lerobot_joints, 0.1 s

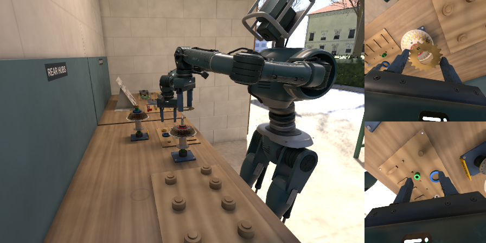R joints 95 45 -106 92 93 -77 -22, 499 -233 116, 0 0 -100, 93 -37 0, 59. L joints 97 15 -85 86 96 -98 30, 467 17 244, 0 1 -100, 66 75 0, 72. Torso joints 467. Base. Camera 682 866 453, -22 -93 -30, -97 24 -2
{"right_j1.pos": 94.5, "right_j2.pos": 44.7, "right_j3.pos": -105.5, "right_j4.pos": 92.3, "right_j5.pos": 92.9, "right_j6.pos": -77.5, "right_j7.pos": -21.5, "right_grip.pos": 53, "left_j1.pos": 96.8, "left_j2.pos": 15.2, "left_j3.pos": -85.0, "left_j4.pos": 85.6, "left_j5.pos": 95.9, "left_j6.pos": -97.6, "left_j7.pos": 30.0, "left_grip.pos": 66, "t1.pos": 467.3, "forward.pos": 0.0, "left.pos": 0.0, "turn_left.pos": 0.0}

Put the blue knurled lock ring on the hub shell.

{"right_j1.pos": 90.3, "right_j2.pos": 47.1, "right_j3.pos": -106.7, "right_j4.pos": 89.2, "right_j5.pos": 90.5, "right_j6.pos": -73.3, "right_j7.pos": -29.8, "right_grip.pos": 53, "left_j1.pos": 96.2, "left_j2.pos": 9.5, "left_j3.pos": -85.8, "left_j4.pos": 80.2, "left_j5.pos": 95.0, "left_j6.pos": -96.4, "left_j7.pos": 30.6, "left_grip.pos": 57, "t1.pos": 466.8, "forward.pos": 0.0, "left.pos": 0.0, "turn_left.pos": 0.0}
